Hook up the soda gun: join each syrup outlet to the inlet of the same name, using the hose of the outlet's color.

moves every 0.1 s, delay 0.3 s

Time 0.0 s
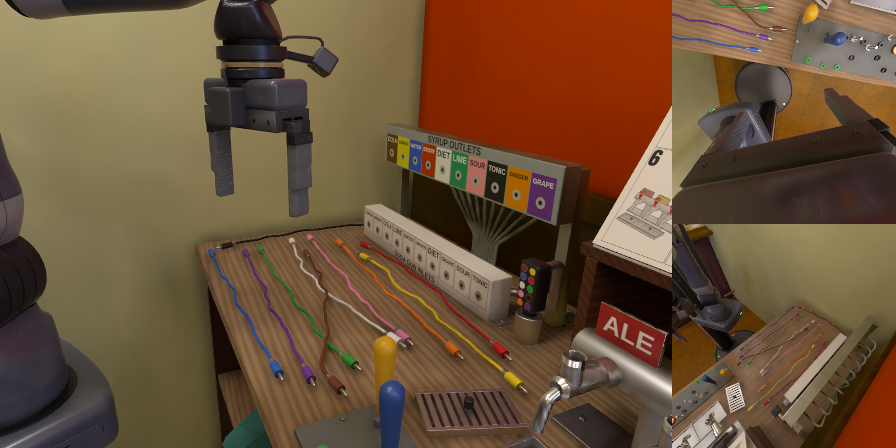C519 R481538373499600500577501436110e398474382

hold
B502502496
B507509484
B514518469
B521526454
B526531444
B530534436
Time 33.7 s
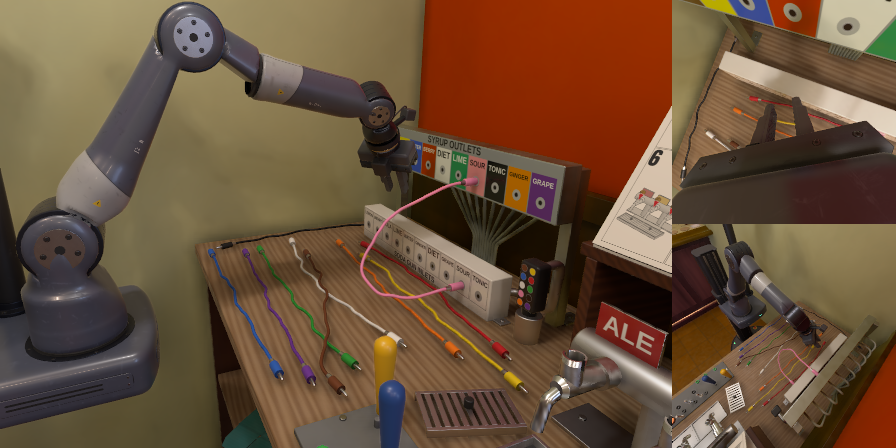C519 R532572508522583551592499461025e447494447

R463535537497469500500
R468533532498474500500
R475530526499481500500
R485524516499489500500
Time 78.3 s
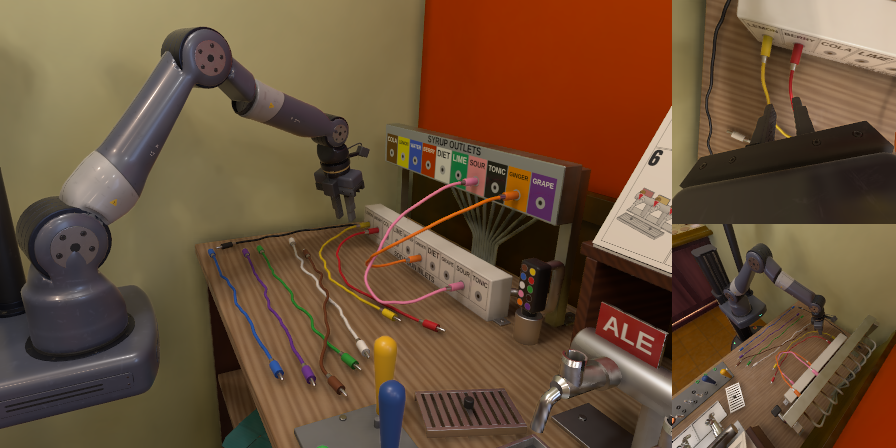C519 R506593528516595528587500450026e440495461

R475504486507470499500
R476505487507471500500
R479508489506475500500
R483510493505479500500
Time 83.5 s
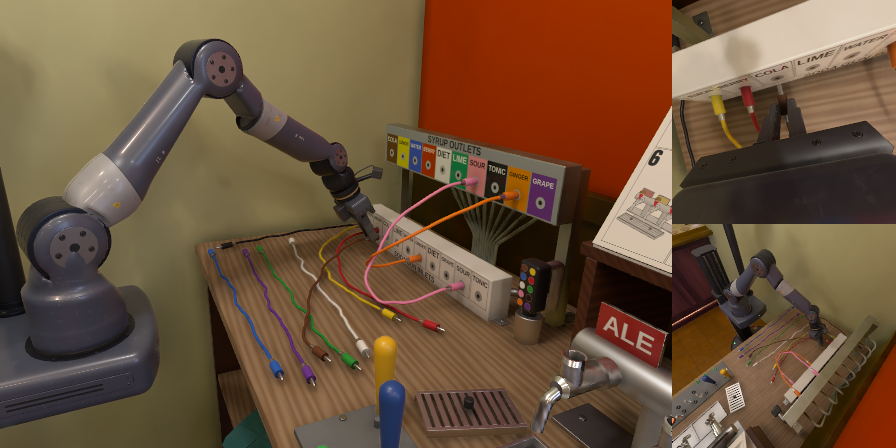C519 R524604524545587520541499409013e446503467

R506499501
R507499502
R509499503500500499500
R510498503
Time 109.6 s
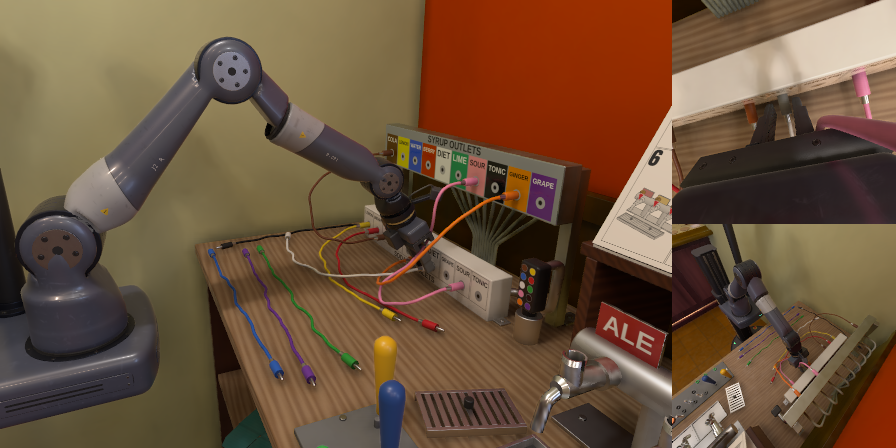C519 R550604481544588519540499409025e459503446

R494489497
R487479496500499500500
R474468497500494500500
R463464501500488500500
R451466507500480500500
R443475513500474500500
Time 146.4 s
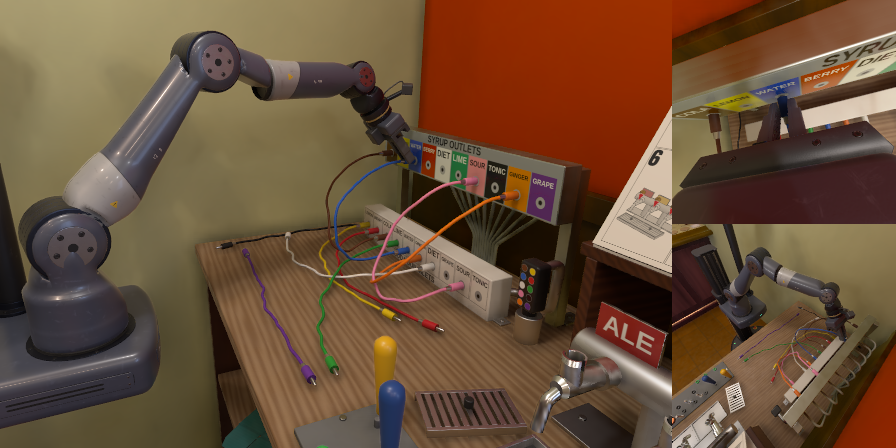C519 R546557529557579524540499408013e446500462

R496497498500500501512
R497497498
hold
R500500499500500500500
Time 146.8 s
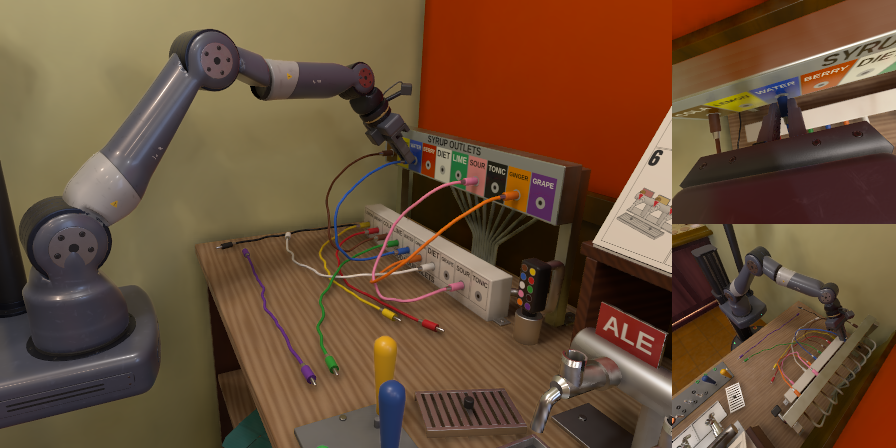C519 R546557529557578524540499409014e446499462

R500500499
hold
hold
hold
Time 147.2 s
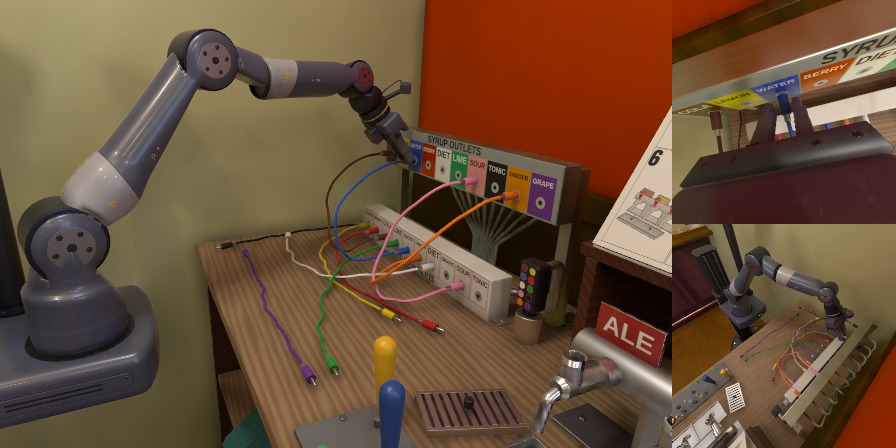C519 R545556529557579525540499409025e446500462

R494489495
R488480489
R480476473500503500500
R475480457500508500500
R473485445500514500500
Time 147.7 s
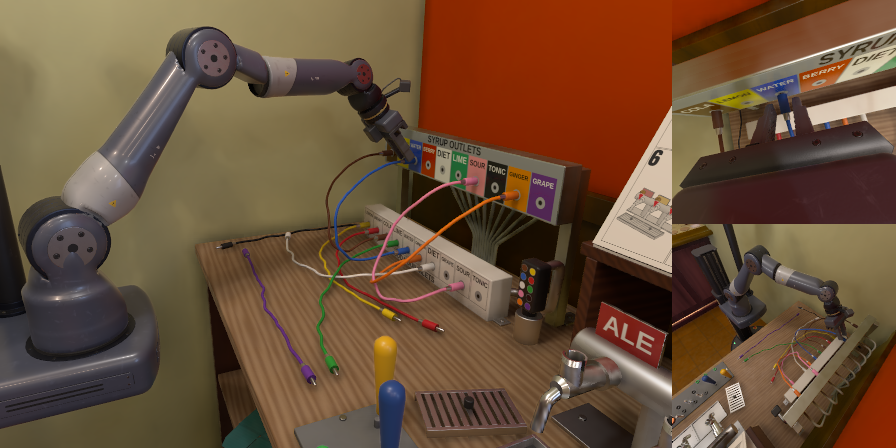C519 R543552527557578525540499409025e443496460

R473493440500520501500
R474500438500522501500
R475502437500523500500
R476502438499523501500
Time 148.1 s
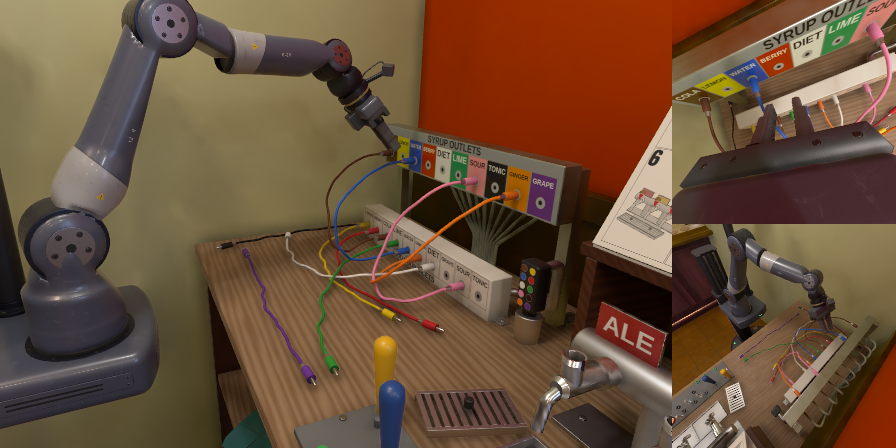C519 R531546505561578513522500402025e429484448

R475503437499523501500
R475503436500523501500
R475503437500523501500
R476507436499524501500
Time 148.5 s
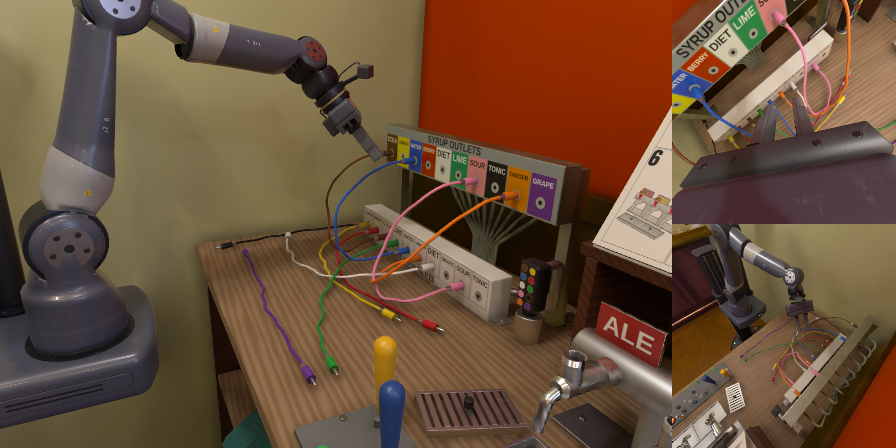C519 R520547478561579492488499401025e417478437

R477511438499523500500
R480517440500523500500
R482524440500523501500
R486532444500523501500
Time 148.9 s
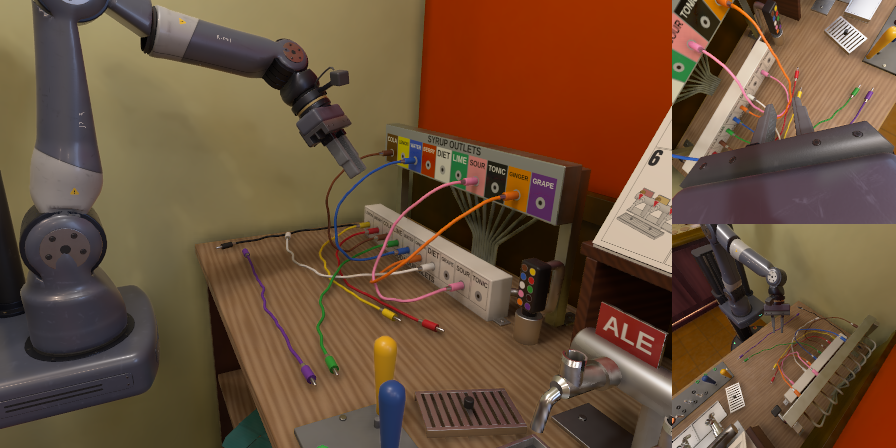C519 R510550451555579472456499410025e408475429

R489537449500523500500
R493543454499523501500
R495548458499522501500
R496552461500522500500
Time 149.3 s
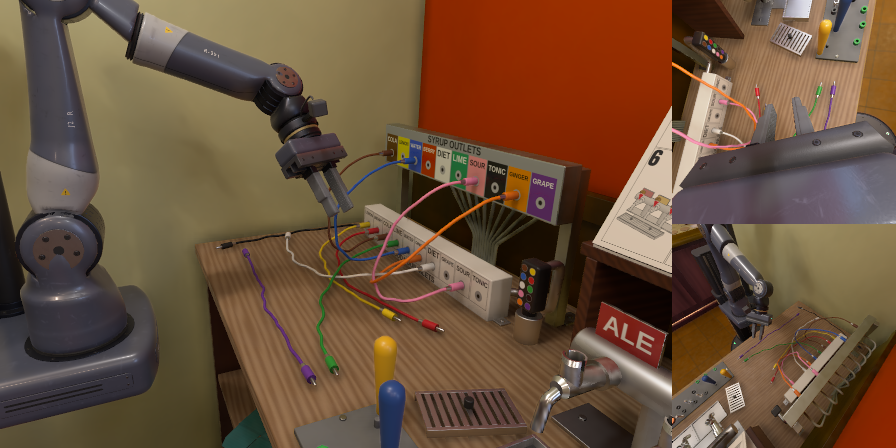C519 R503563427542579456428500430025e409475427

R496551466500521500500
R497549474500516500500
R498542484500510500500
R498532492500505500500
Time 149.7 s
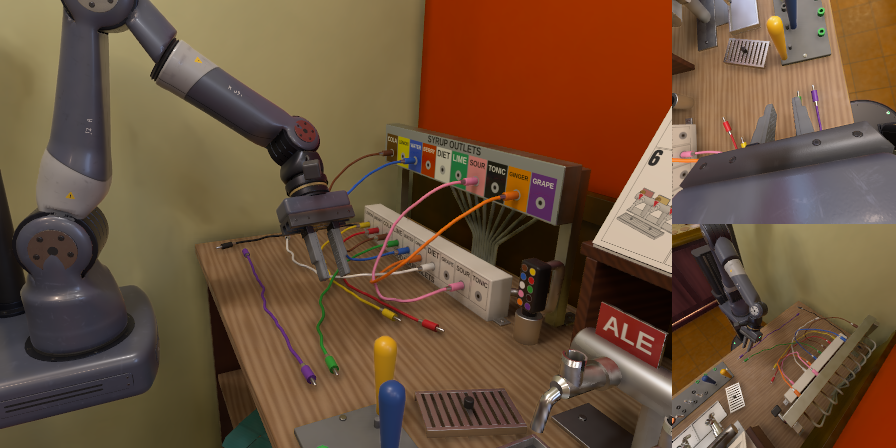C519 R501585410525579444409498458025e427480430

R499521498
R500510500
hold
hold
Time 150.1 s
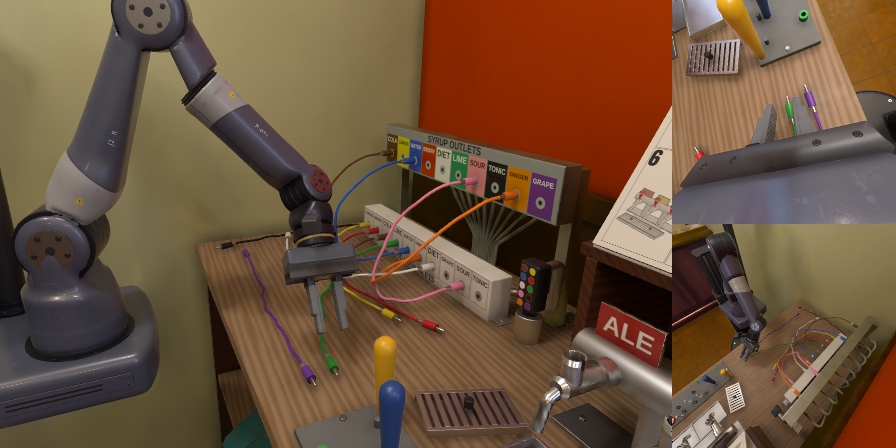C519 R500599406519579442406498467025e439485431

hold
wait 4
R499504501500501500494
R499509501
R499515500500502500500
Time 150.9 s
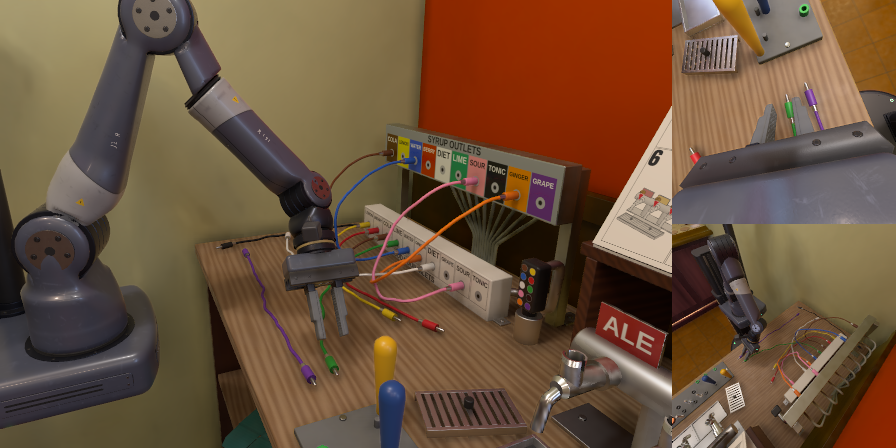C519 R500600406519579442406498466025e440486431

R498519500
R498518500501501500500
R498515500
R499510500
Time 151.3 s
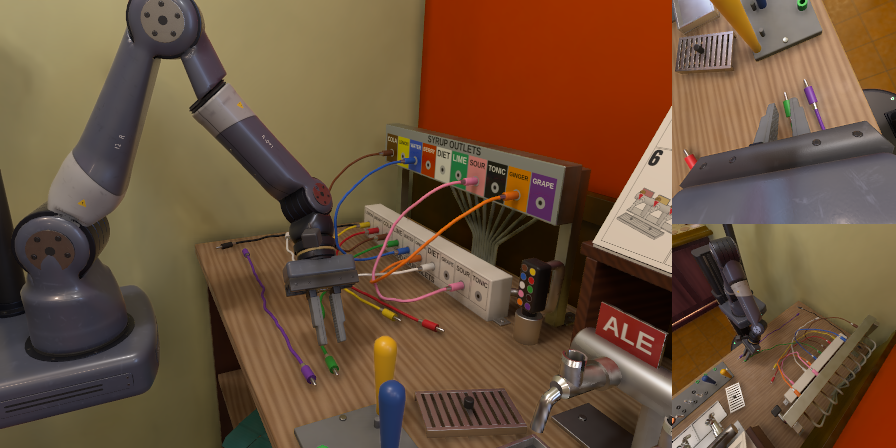C519 R500605406518579442405498469019e445489432

R499507500
hold
hold
R499499500500500500481
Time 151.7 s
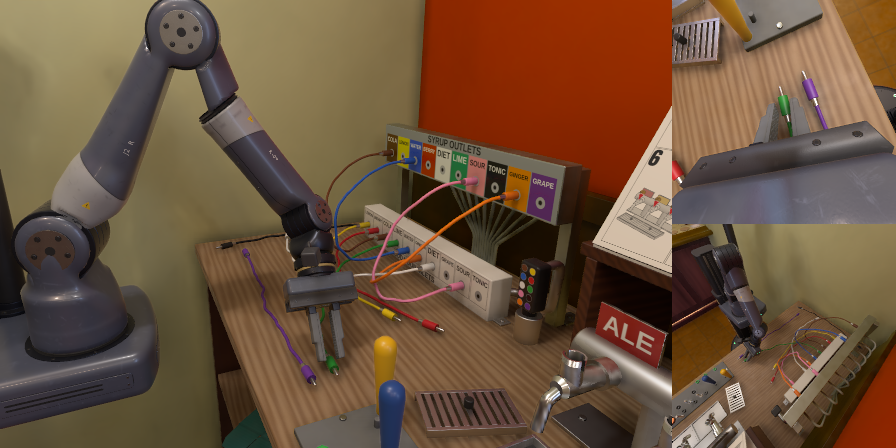C519 R500611406518580442405498469019e448491433

hold
hold
R500500499
hold
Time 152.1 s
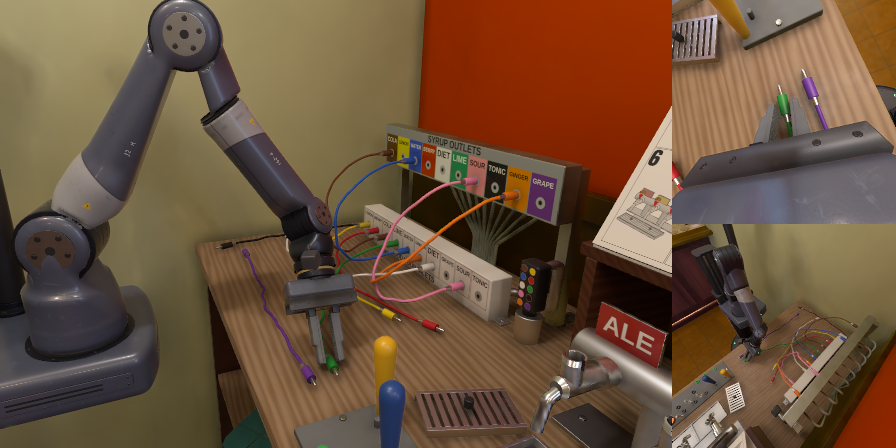C519 R499611407518580442405498469014e448491433

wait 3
R500489500
R501476502500499500500
R504461509500492500500
R508450517500485500500
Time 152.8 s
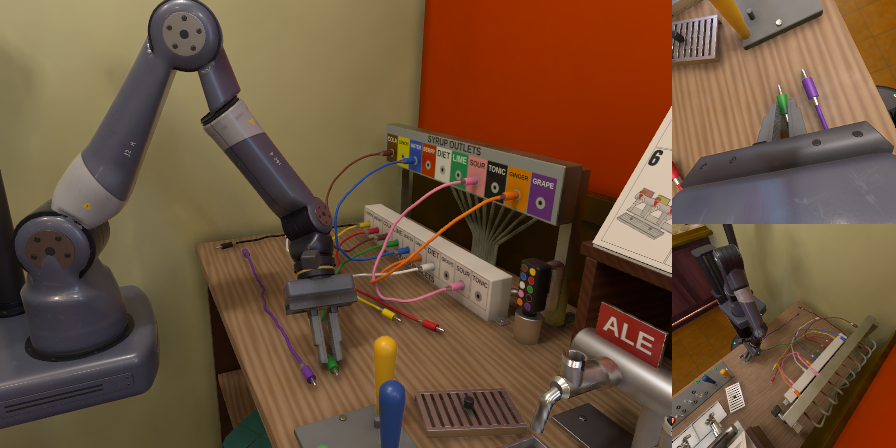C519 R500611406517580442405498469013e447490432

R513446526500479500500
R517448533500474500500
R519450539500472499500
R520453542500472499500
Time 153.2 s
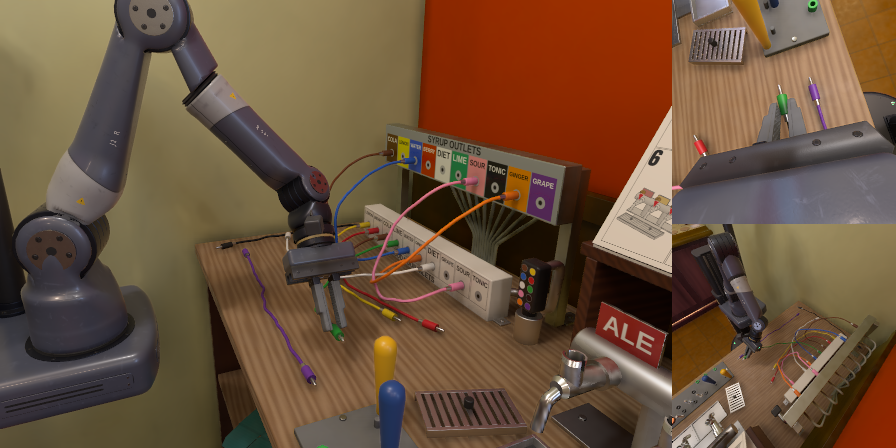C519 R502593412526580446411498455013e431481431

R522456545500471500500
R522459547500471500500
R522462551500471500500
R523465553500471500500
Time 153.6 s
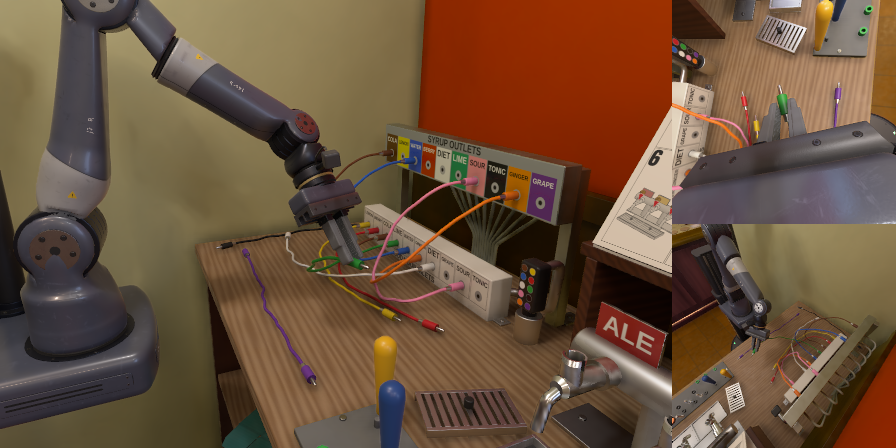C519 R511572429547579461437499422013e417477430

R523468553500472500500
R525470555501471499500
R529477555501471499500
R533486553500472500500
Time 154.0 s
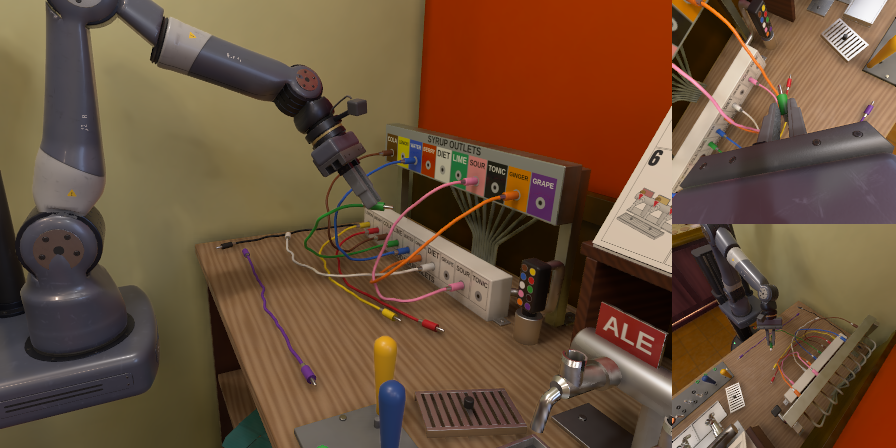C519 R521556452558580484476498403013e416476431

R540501545500473500500
R545514536501475500500
R544520525501482499500
R539520518500490499500
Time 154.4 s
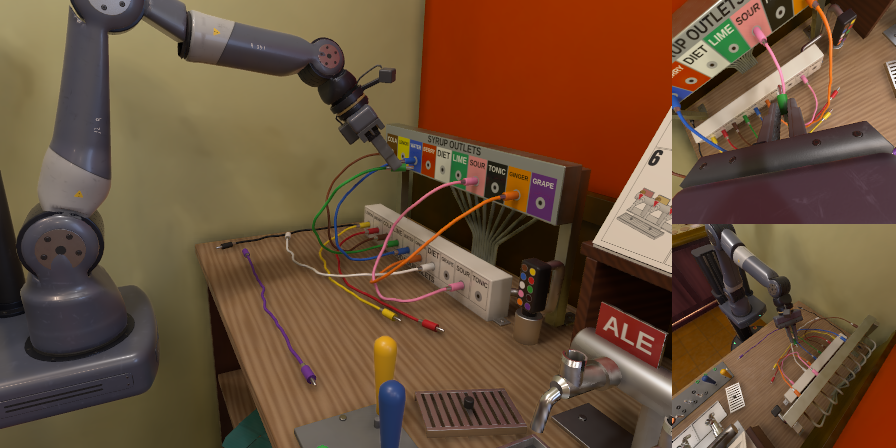C519 R535547476560580510518499402013e428481437

R530514511500496500500
R520508506
R509502502
hold
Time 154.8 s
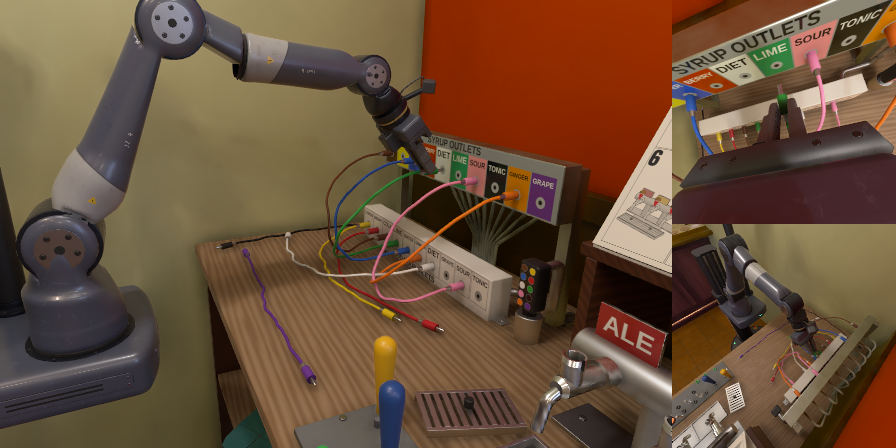C519 R553555487556579524540499408013e445490442

hold
hold
hold
hold
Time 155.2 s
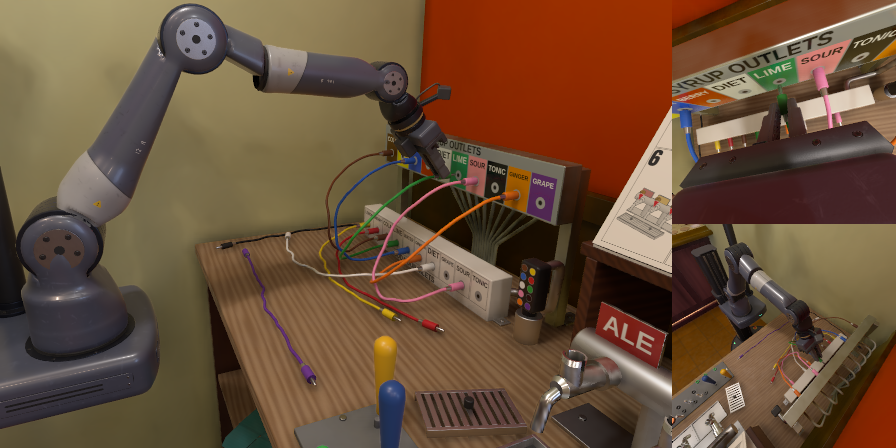C519 R557556488556579524540499408013e447492443

hold
R498500498
hold
R499499499
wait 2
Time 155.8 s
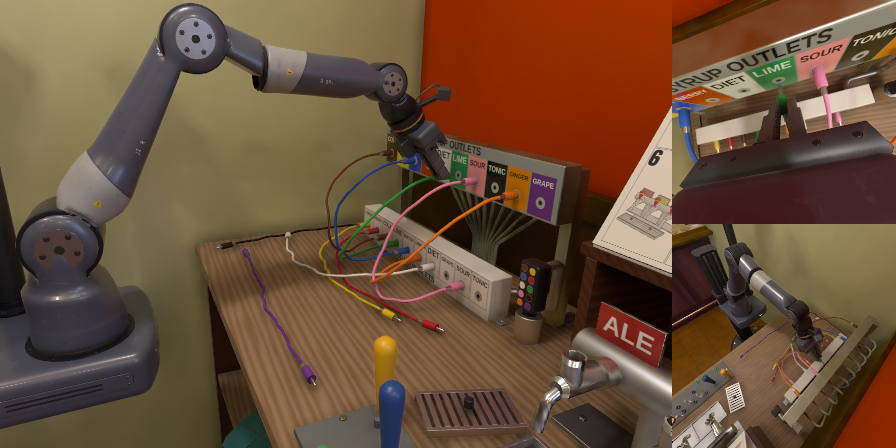C519 R556556488556579524540499408013e447492443

R501498500
R504498501
R505499501
R504500501
R505499502
R507498503501500499500
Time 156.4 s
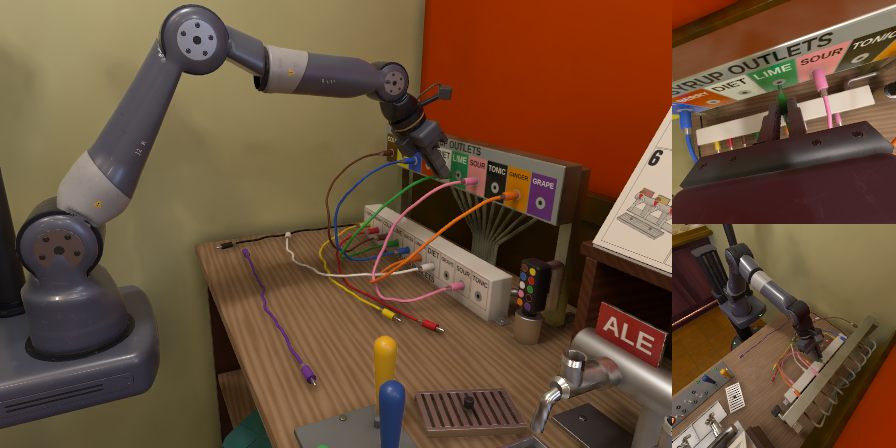C519 R558556489556579524540499408013e448493444

R509498504
R511498505
R512498505
R514498506501499497500
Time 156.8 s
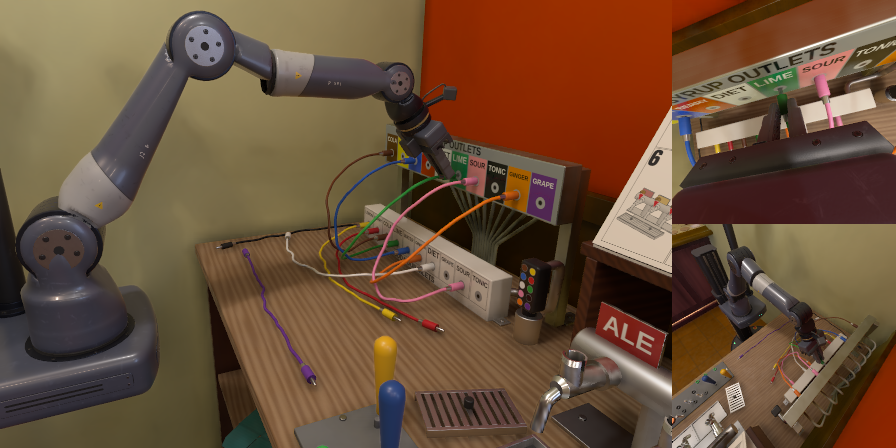C519 R560556489555580524540500408013e451496445

R515498507
R515498507
R513498506
R513498506
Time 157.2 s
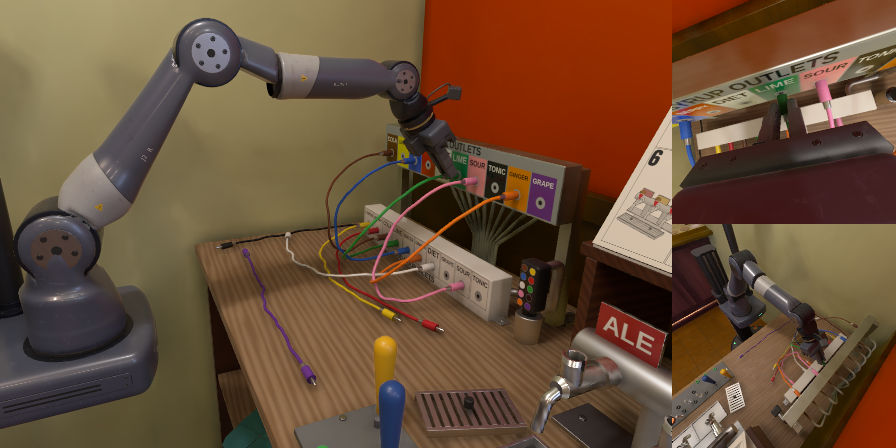C519 R562556490554581524541500409013e453498446

hold
hold
R504498502502500496500
R498498499502500497500
R496498499
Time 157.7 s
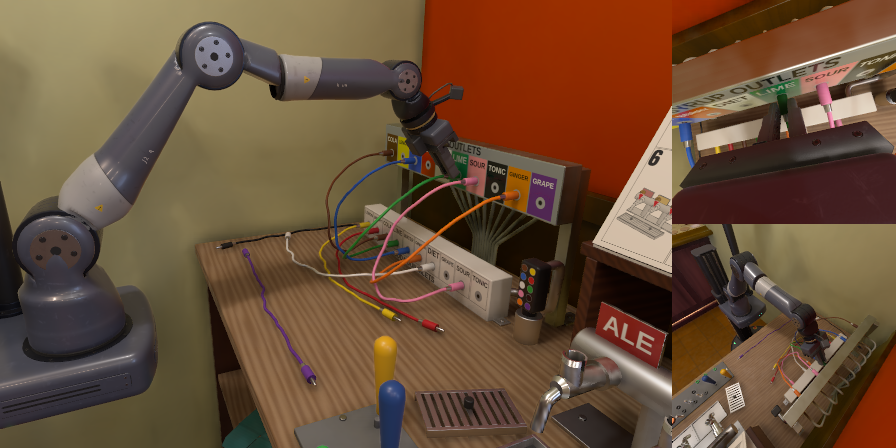C519 R562556490554581523541499409013e454498446

hold
hold
R498498499500500500512
R498498500
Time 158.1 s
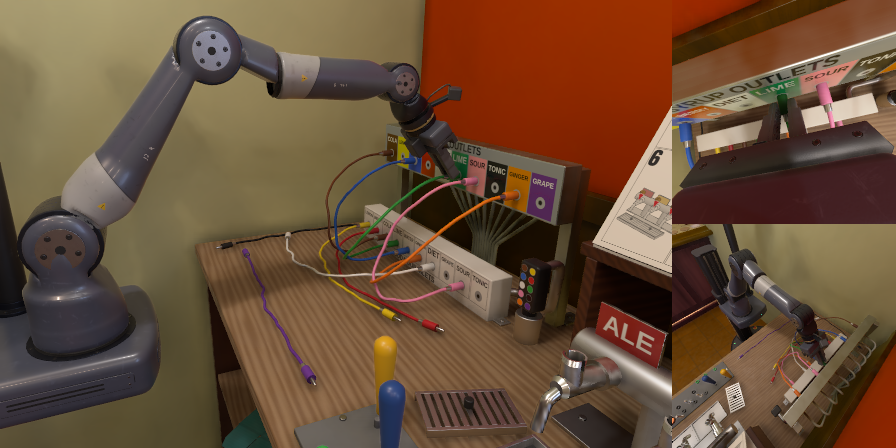C519 R562557490556579524540500409013e452496445

R499498500
hold
hold
hold
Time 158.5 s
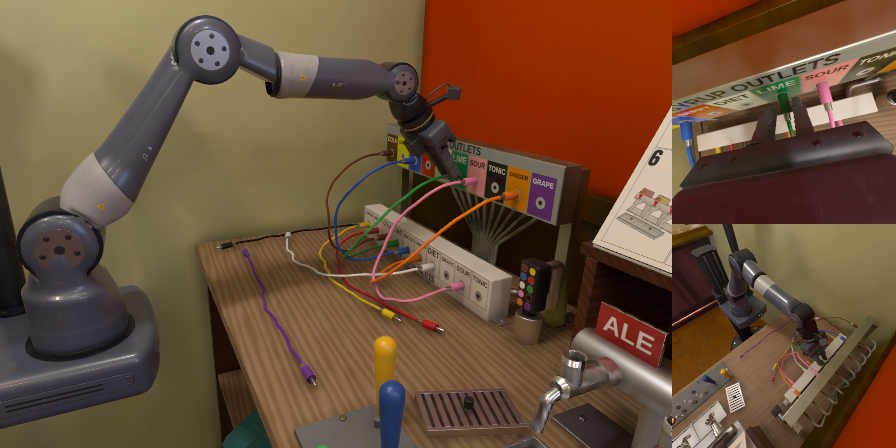C519 R562556490556579524540500409025e451496445

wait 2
R495491498
R489482499
R481474510
R476473524
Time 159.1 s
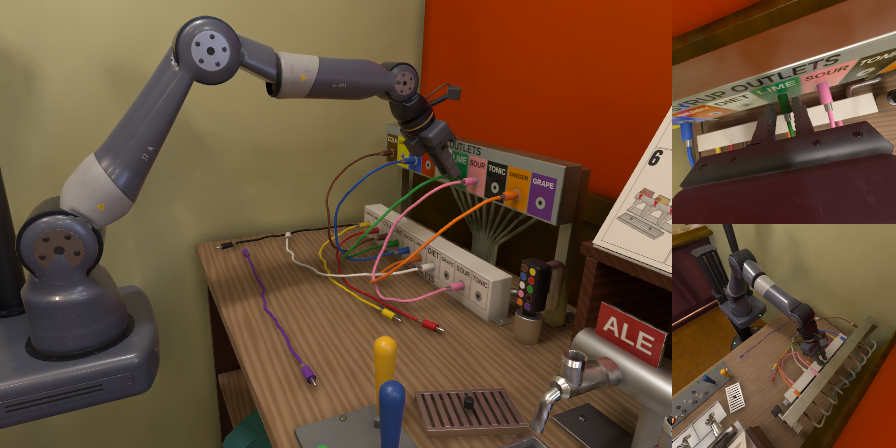C519 R561555490556580524540500409025e451496445

R474479538
R474487547
R476494550
R478499550
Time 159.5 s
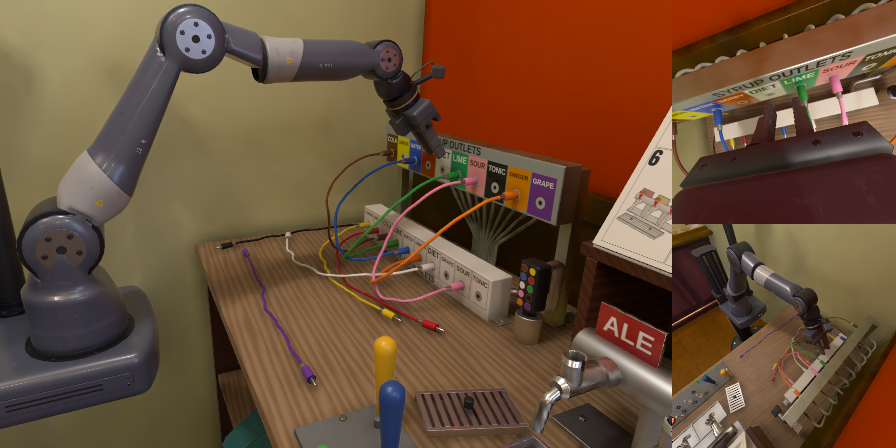C519 R552545500556579524540500409025e444492447

R484504543
R489508535
R496510520
R501510508
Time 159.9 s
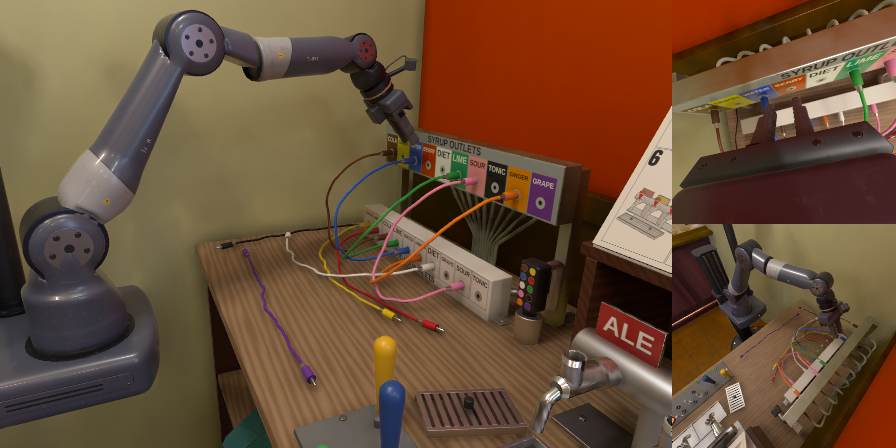C519 R543544522556580524540499408025e442495457

R502506502
hold
hold
hold
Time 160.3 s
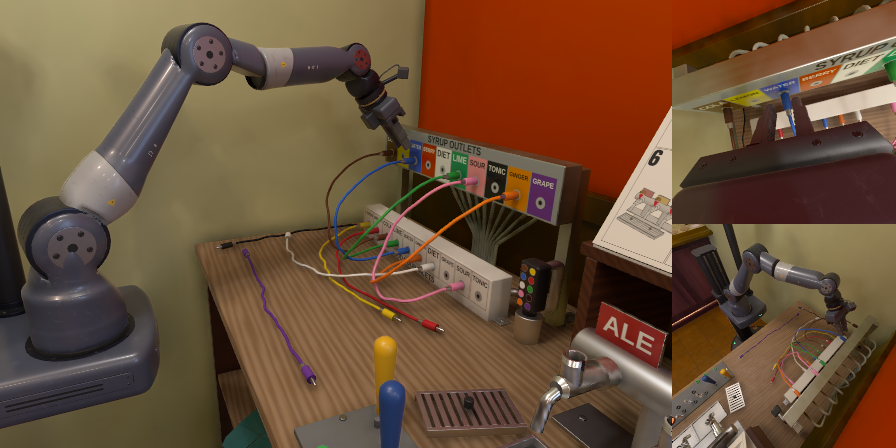C519 R543549528556580524540499408025e444498461

hold
hold
R500498498
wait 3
R500503499500500500494
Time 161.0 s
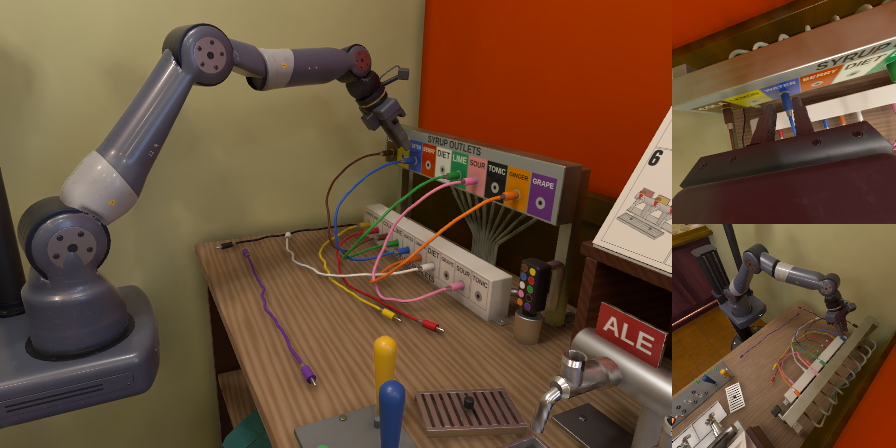C519 R543548528556579524540499409025e444498461

R501508499
R503513500
R503515500500500499500
R502513500
R501507499
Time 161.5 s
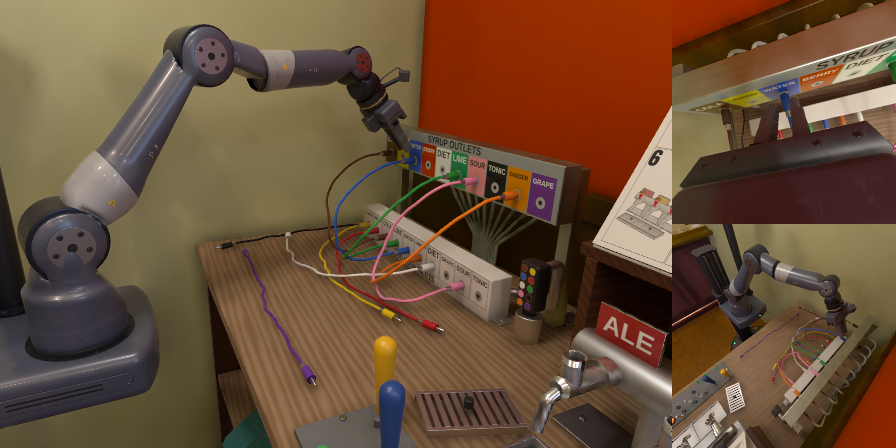C519 R543551528556579524540499409019e445499461

R500502499
hold
hold
R499499499500500500481
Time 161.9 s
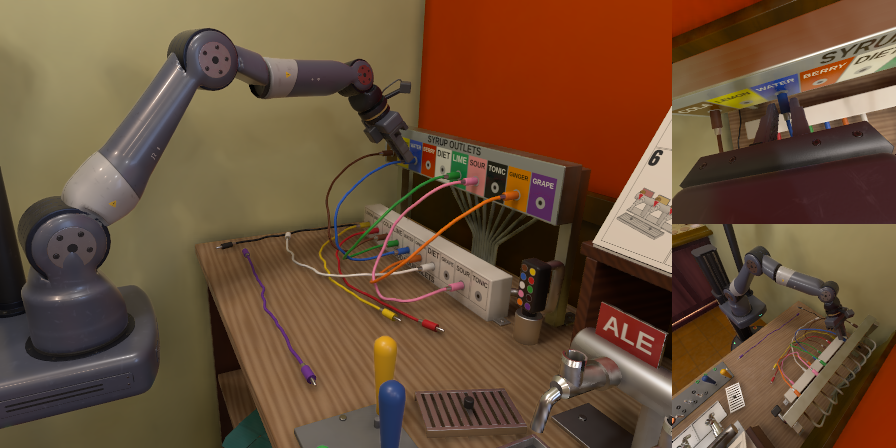C519 R545556528556579524540499409019e446499462

hold
hold
R500498498
hold
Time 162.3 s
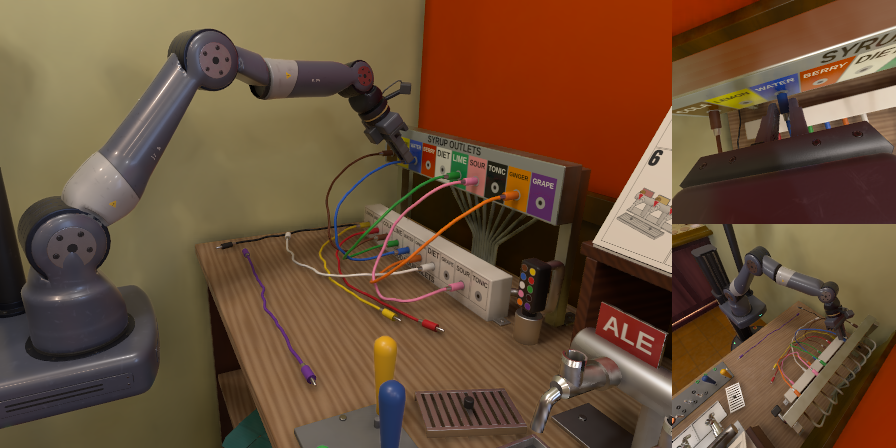C519 R545556528556579524540499409014e446499462

hold
R503498500501500500500
R506498501501500499500
R510498503
R514499505502500497500
R514499505
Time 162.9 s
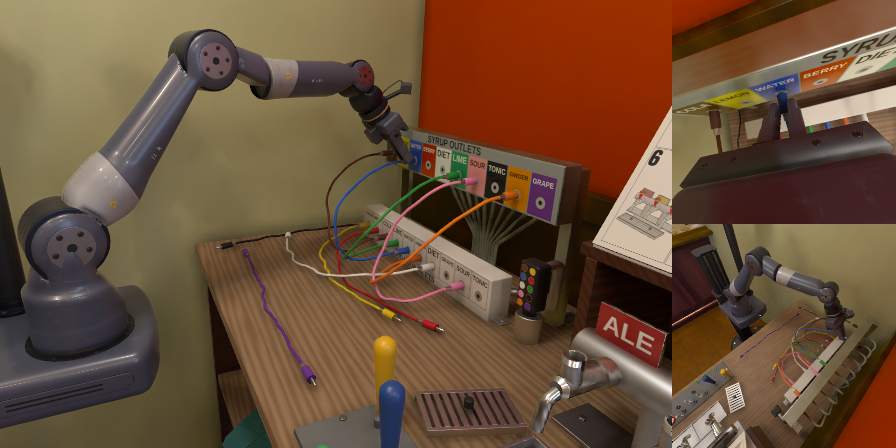C519 R545556528555580524541499409013e446500462

R515498506
hold
hold
hold
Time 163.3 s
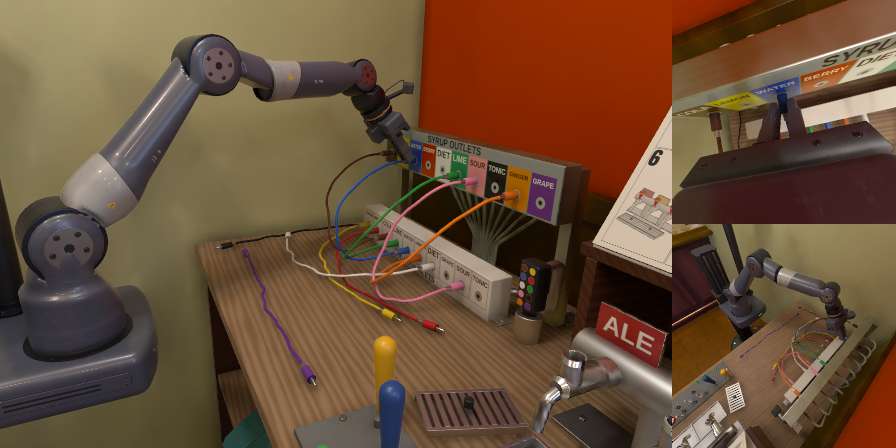C519 R545556529555580524541499409013e448502463

R506499501502500497500
R498499498
R497499497
R497498497
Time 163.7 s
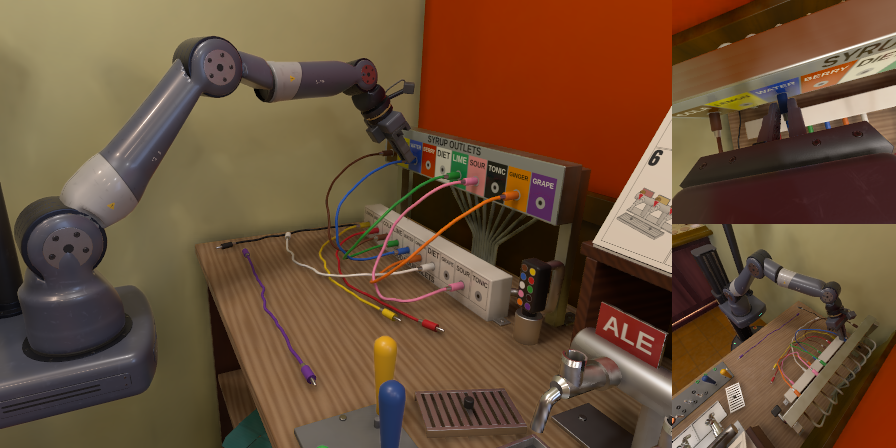C519 R545556529554581524541500409013e448502463

hold
hold
R499498498500500500512
hold
R499498498
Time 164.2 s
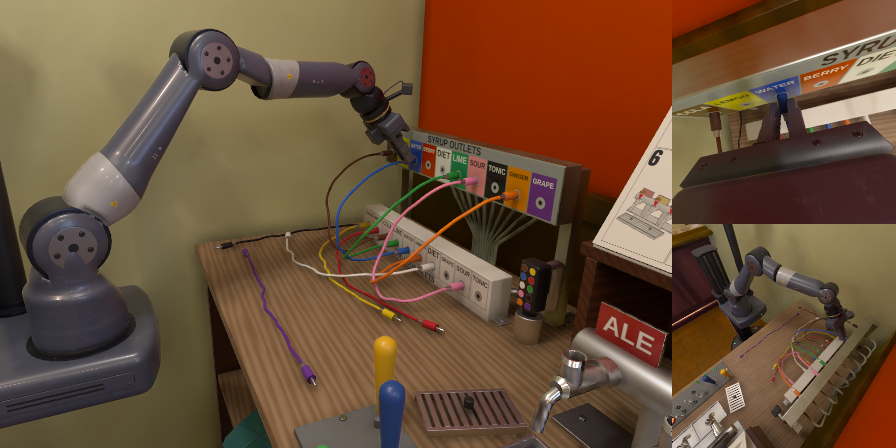C519 R545556529556579525541500409013e446499462

hold
hold
hold
hold
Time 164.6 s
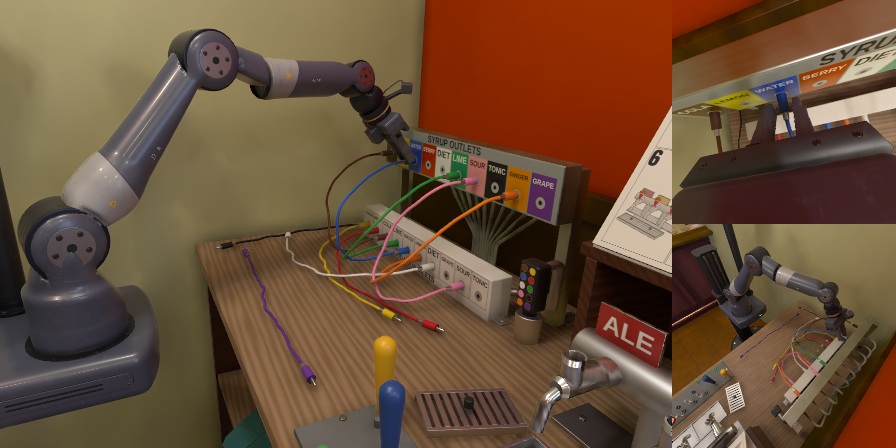C519 R545556528556579525541500409025e446500462

R493490498
R485481496
R468477498500496500500
R452479503500490500500
R442485507500484500500
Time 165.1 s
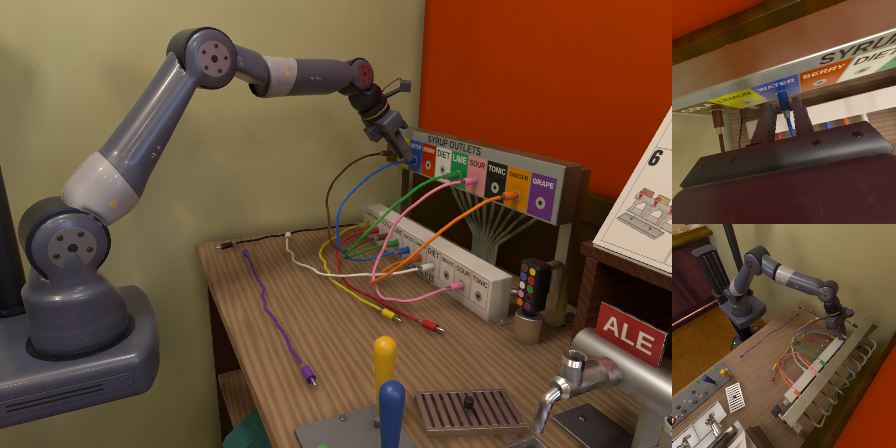C519 R542552528556579525541500409025e443497461

R438494510500480500500
R436502511500478501500
R437506512500477501500
R438512514500477500500
